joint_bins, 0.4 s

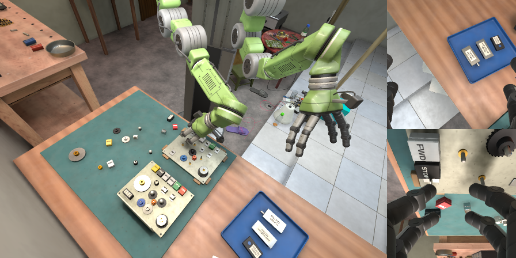R joints -45 41 40 5 43 -148 116, 462 92 911, -12 -51 -85, 98 -22 0, 36, tips 19 -24 147, 18 28 147, -18 24 146, -18 -24 146. L joints 31 -17 83 74 42 -124 135, 508 470 1120, 53 36 -77, 56 -83 0, 126, tips 18 74 147, 18 -74 147, -18 -74 147, -18 74 147. Torso joints 713. Base. Camera 886 219 1518, -58 -16 -80, -35 93 8

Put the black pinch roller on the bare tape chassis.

157 110 119 180 97 142 46 65 128 128 128 128 128 128 128 128 128 128 128 128 129 128 128 128 129 128 128 255 128 128 128 128 128 128 128 128 128 128 128 128 128 128 128 128
